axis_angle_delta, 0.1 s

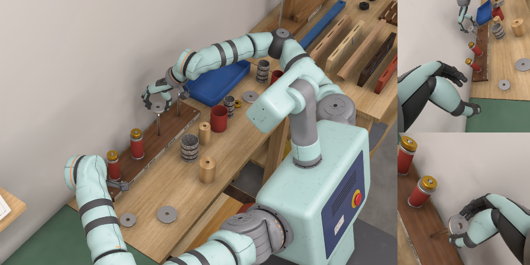R 619 -90 149, 0 0 -100, 92 39 0, 40, tips 12 13 104, 18 66 105, 3 66 105. L 488 303 252, 0 0 -100, -64 77 1, 49, tips 12 -9 105, 18 -70 106, 3 -70 105. Base. Camera -167 884 1350, 38 -58 -72, -82 -57 3

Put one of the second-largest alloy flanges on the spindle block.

right position: 0.0 0.1 -0.4; rotation: 0.86 -0.52 -0.01 0.4; gripper: 2.6; thumb: 0.0 1.0 -0.1; index: 0.0 -0.6 -0.1; middle: 0.0 -0.3 -0.1
left position: 0.0 0.0 0.0; gripper: 4.9; thumb: 0.0 0.0 0.0; index: 0.0 0.0 0.0; middle: 0.0 0.0 0.0
base: 0.0 0.0 0.0
